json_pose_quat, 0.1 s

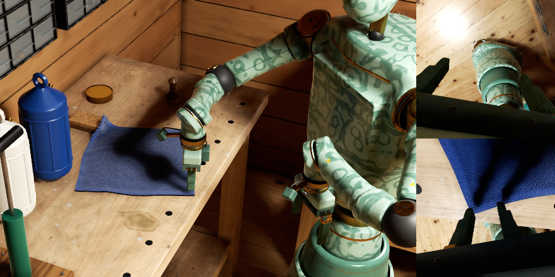R 483 -121 31, 0 1 -100, -42 -91 -1, 36. L 294 171 60, 0 0 -100, 0 -100 0, 110. Camera 1058 1177 1152, -35 -74 -57, -91 40 4
{"right": {"position": [0.483, -0.121, 0.031], "rotation": [0.003, -0.976, 0.217, 0.000], "gripper": 0.036}, "left": {"position": [0.294, 0.171, 0.060], "rotation": [0.000, -1.000, -0.001, 0.000], "gripper": 0.110}}

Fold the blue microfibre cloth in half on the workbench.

{"right": {"position": [0.483, -0.121, 0.019], "rotation": [0.003, -0.976, 0.217, -0.001]}}
